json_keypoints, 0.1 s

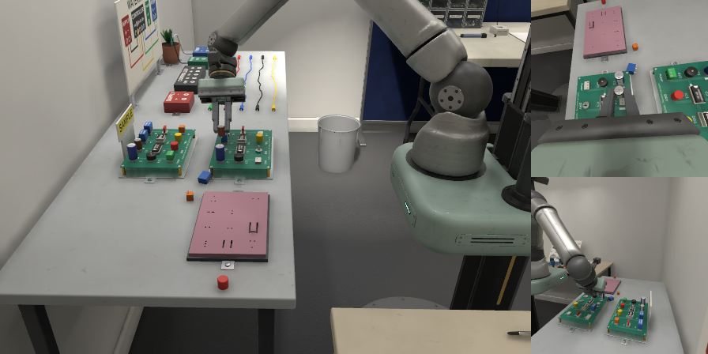R 540 -135 94, -3 69 -72, 100 -1 -5, 16. Base. Camera 409 906 559, 2 -87 -50, -100 -2 0
{"arm": {"points": [542.7, -218.5, 180.6, 521.6, -134.9, 95.2, 557.6, -135.4, 93.4]}, "base": [0.0, 0.0, 0.000]}

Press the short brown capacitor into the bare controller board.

{"arm": {"points": [541.2, -226.7, 158.8, 529.4, -142.9, 73.1, 549.6, -142.6, 73.0]}, "base": [0.1, -0.1, 0.000]}
